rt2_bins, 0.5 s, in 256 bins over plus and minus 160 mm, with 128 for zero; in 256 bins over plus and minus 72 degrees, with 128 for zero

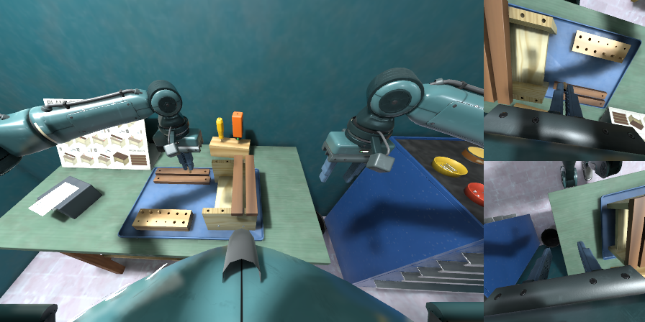R 368 -236 246, 0 1 -100, 1 100 1, 50. L 449 163 201, 0 -1 -100, 3 100 -1, 6. Base. Head 0 45. Camera 111 0 559, 71 0 -71, 0 -100 0

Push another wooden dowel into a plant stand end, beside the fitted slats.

0 128 128 128 128 128 128 139 193 50 122 128 128 128 255 128 128 128 128 128
